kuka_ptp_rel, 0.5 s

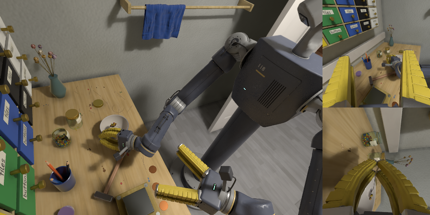R joints 33 6 -39 80 99 102 -30, 751 -233 110, 70 -68 -24, -4 -36 93, 0. L joints 37 37 -26 116 -115 48 -30, 635 106 370, 54 -84 -7, -84 -53 -4, 110. Camera 805 235 824, -42 -54 -73, -87 48 15

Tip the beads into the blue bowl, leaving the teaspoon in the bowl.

R: PTP_REL {A1 -1.56, A2 1.32, A3 6.56, A4 7.43, A5 6.45, A6 0.78, A7 10.64}
L: PTP_REL {A1 0.01, A2 -0.01, A3 -0.01, A4 0.03, A5 -0.06, A6 0.01, A7 0.05}
